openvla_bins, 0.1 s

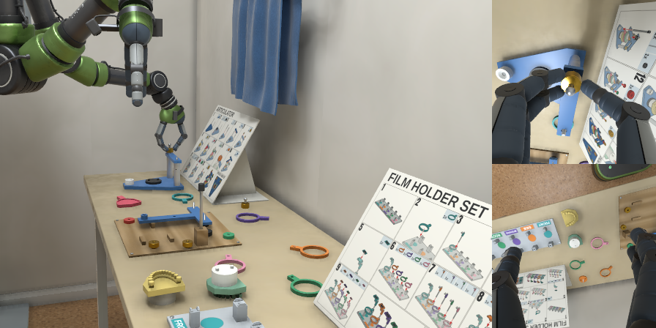R -197 -128 961, -3 97 22, -21 -22 95, 126, tips 0 -75 146, 12 74 147, -12 74 147. L -269 -61 1897, -7 98 19, 91 -1 41, 18, tips 0 17 144, 12 -19 146, -12 -18 146. Base. Camera 481, 3 -98 -22

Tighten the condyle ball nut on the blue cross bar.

128 128 128 128 128 128 255 128 128 128 128 128 128 128 128 128 128 128 128 128 131 129 1 128 126 127 128 130 127 128 130 127 128 128 128
